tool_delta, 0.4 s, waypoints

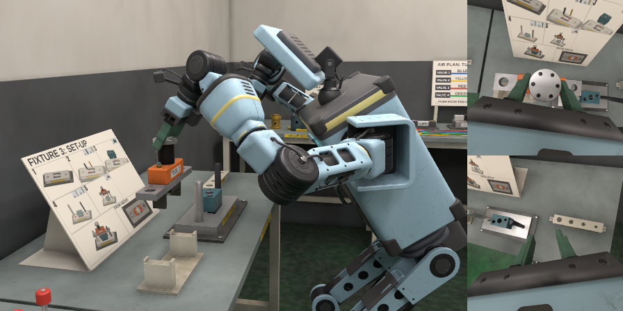R 16 197 1568, -53 84 -11, -20 0 98, 41. L -168 205 1082, -51 84 18, 32 0 95, 57. Base. Camera 490, 0 22 98, 100 1 0

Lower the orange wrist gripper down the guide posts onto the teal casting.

R499500499500500500500 L547660483500501500489 B500500500
